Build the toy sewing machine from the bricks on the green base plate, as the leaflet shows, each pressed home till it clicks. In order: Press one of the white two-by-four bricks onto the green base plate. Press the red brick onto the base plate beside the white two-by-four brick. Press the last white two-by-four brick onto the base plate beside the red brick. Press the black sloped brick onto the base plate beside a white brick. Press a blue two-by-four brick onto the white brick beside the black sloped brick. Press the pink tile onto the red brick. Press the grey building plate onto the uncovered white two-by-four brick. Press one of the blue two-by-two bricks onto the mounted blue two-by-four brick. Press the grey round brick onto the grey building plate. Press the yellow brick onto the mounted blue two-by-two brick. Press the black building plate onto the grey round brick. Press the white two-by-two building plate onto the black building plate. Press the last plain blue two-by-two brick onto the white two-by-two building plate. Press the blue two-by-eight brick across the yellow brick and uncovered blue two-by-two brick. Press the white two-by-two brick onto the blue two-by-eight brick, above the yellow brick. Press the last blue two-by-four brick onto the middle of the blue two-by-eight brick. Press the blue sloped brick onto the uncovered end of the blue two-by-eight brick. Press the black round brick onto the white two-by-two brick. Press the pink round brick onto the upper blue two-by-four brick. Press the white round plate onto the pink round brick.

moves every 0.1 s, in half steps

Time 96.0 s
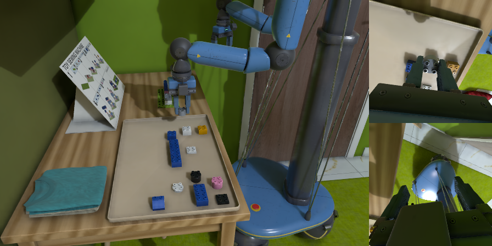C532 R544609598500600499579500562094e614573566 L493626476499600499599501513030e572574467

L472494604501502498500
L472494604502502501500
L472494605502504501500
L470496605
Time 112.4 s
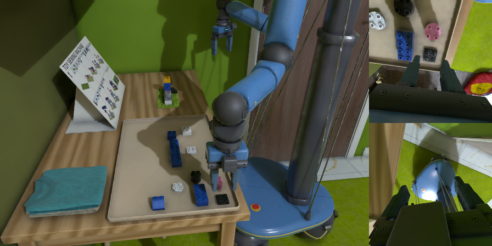C532 R544609598500600499579500562094e614573566 L521633381500600500600500507042e565571448

L500502500
hold
L500506500
L498518499
L497534497500498500500
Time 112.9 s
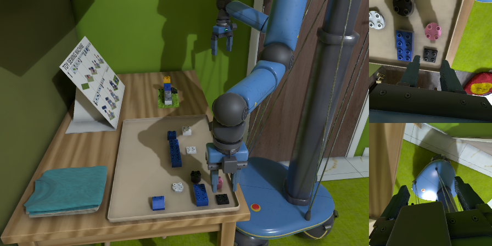C532 R544609598500600499579500562094e614573566 L521635381500600500600500507042e565571448

L497542497
L498542499
L500534500
L500524500
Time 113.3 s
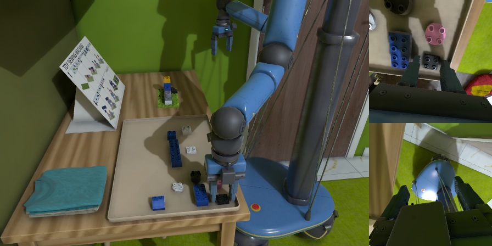C532 R544609598500600499579500562094e614573566 L520643381500600500600500508042e564570446

hold
L500504500
L500502500500500500460
hold
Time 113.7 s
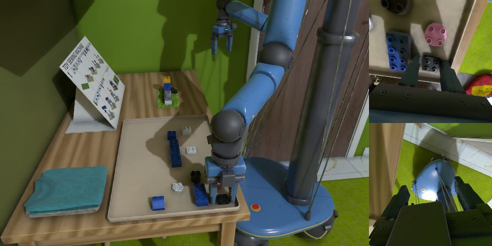C532 R544609598500600499579500562094e614573566 L520644381500600500600500508042e564570446

hold
hold
hold
hold
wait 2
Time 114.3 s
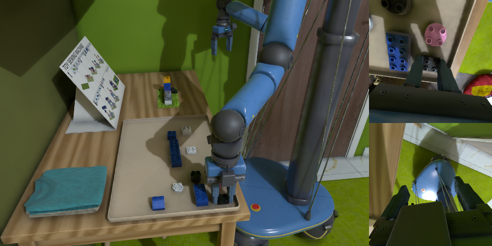C532 R544609598500600499579500562094e614573566 L520644381500600500600500508031e564570446

L500484500
L499462502
L497444516
L490440537
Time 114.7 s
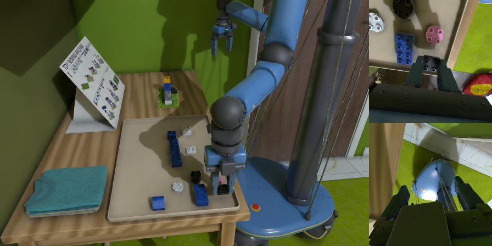C532 R544609598500600499579500562094e614573566 L520635383499600499600501508031e565571448

L482454566
L475472594
L472486605
L471494607
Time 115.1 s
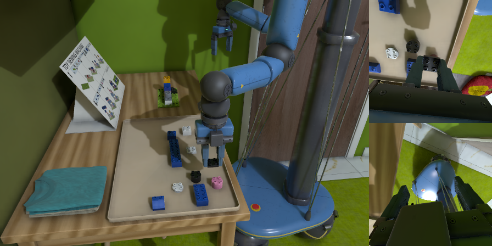C532 R544609598500600499579500562094e614573566 L514628403500600499600500508031e570573459

L469496606
L470496605
L472496605
L471496607
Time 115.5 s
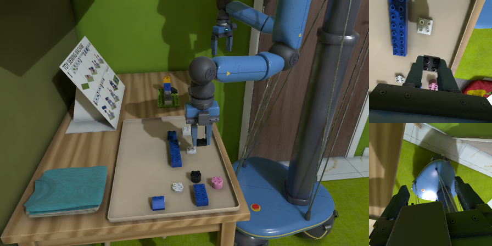C532 R544609598500600499579500562094e614573566 L508627426500600499600500508031e576574466

L469496606
L469496606
L469494606
L471496607
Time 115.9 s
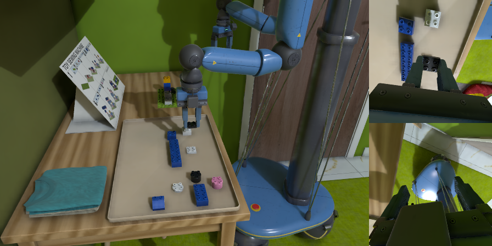C532 R544609598500600499579500562094e614573566 L501625449500600499600500508031e579574467

L471496607
L469496606
L469496606
L469494606
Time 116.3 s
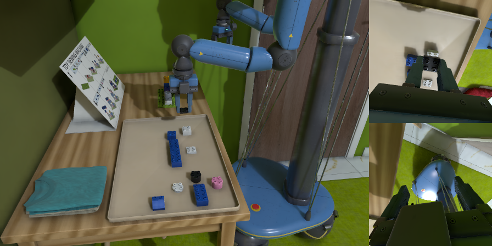C532 R544609598500600499579500562094e614573566 L495623472500600499600500508031e575574467

L469494606
L468496608
L468496608
L468494608
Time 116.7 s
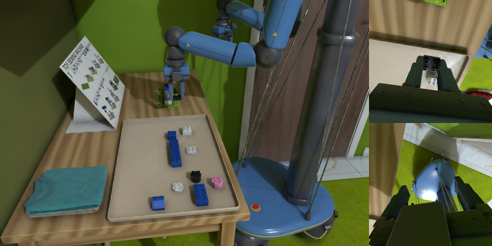C532 R544609598500600499579500562094e614573566 L488622495500600499600500508031e565573470

L469494606
L469494606
L470496605
L471500596
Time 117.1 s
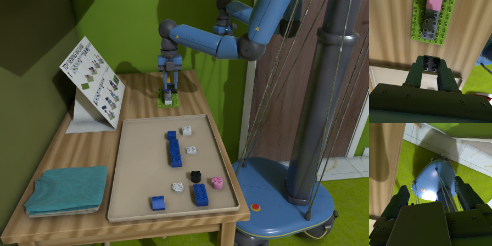C532 R544609598500600499579500562094e614573566 L481620518500600499600500508031e553569479

L476504579
L482506562502502501500
L490510539
L496514520
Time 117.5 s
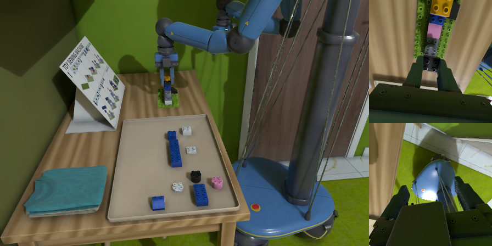C532 R544609598500600499579500562094e614573566 L478622530500600500600500508031e545566487

L499510506
L499504502
hold
hold
L498526499
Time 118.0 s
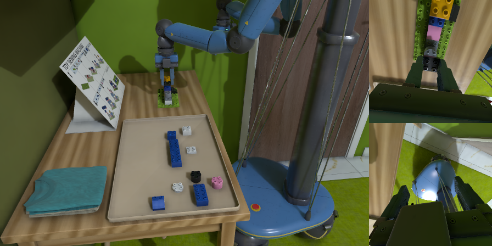C532 R544609598500600499579500562094e614573566 L478622531500600500600500507031e545565487

L498546499
L500540500
L499526502
L500516500
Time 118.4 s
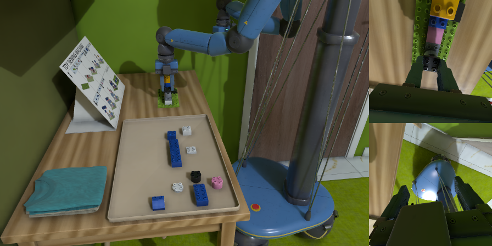C532 R544609598500600499579500562094e614573566 L477630531500600500600500507031e545565488

L500510500
L500508500
L500508500
L500510500
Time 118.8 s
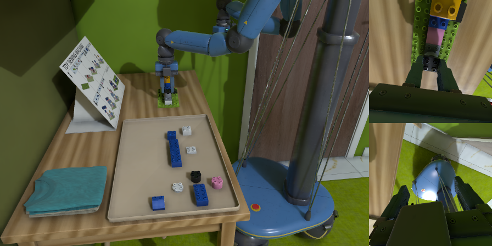C532 R544609598500600499579500562094e614573566 L477632531500600500600500507031e544565488

L500514500
L500518500
L500520500
L500518500
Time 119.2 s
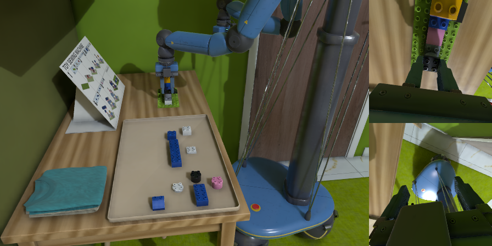C532 R545609598500600499579500562094e614573566 L477632531499600500600501507031e544565488

hold
hold
L500510500
L500504500500500500510
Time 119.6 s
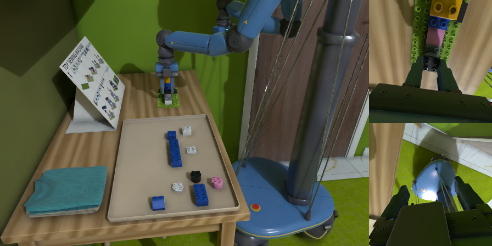C532 R544609598500600499579500562094e614573566 L477632531500600500600501507031e544565488

hold
hold
hold
hold
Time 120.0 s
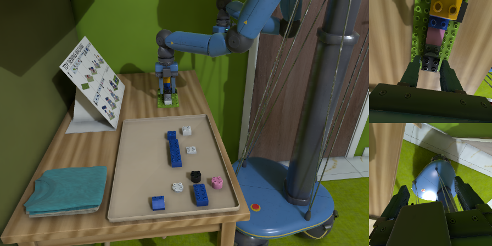C532 R544609598500600499579500562094e614573566 L477633531499600500600501507041e544565488

hold
L500502500
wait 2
L500482500
L502464496
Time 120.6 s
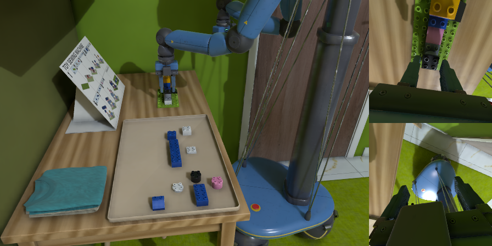C532 R544609598500600499579500562094e614573566 L477630531499600500600501507041e545565488

L504452480
L509450460
L517468431
L524492406
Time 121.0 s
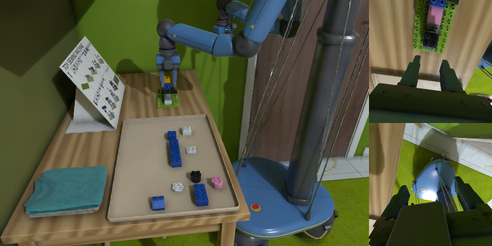C532 R544609598500600499579500562094e614573566 L480621519499600500600501507041e549568483

L527508394
L527512394
L526514396
L526516396
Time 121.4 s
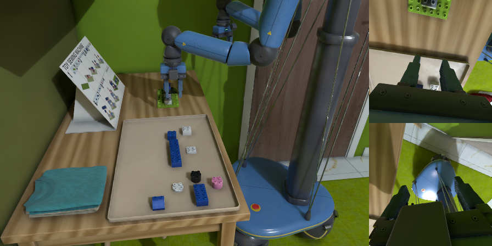C532 R544609598500600499579500562094e614573566 L486623496499600500600501507041e561572472

L526516396
L526516396
L525516397
L526516396
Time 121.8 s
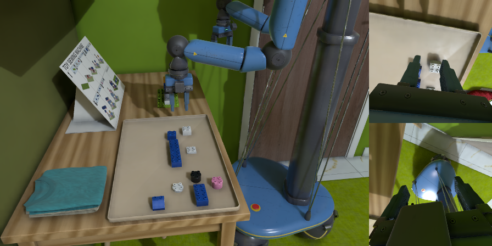C532 R544609598500600499579500562094e614573566 L492626473499600500600501507041e571573467

L526516396
L524516395
L523516397
L524516399
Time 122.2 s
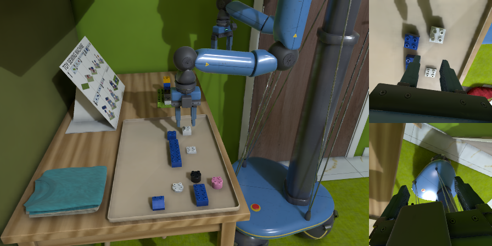C532 R544609598500600499579500562094e614573566 L498628450499600500600501507041e576574467

L520518413
L516520433
L510520456498500499500
L506520476
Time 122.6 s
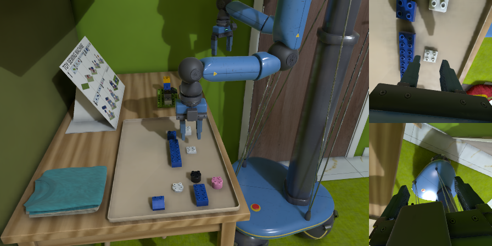C532 R544609598500600499579500562094e614573566 L501632438500600500600500507041e576574466

L502514490
L499506497
hold
hold
L500518500
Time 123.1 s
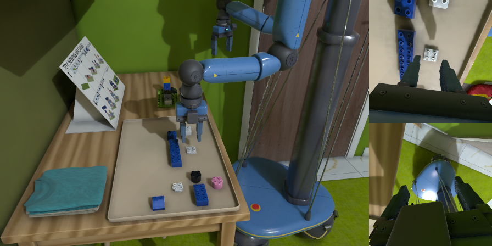C532 R544609598500600499579500562094e614573566 L501633437500600500600500508041e576574466

L498534499
L498542499
L500542500
L500534500
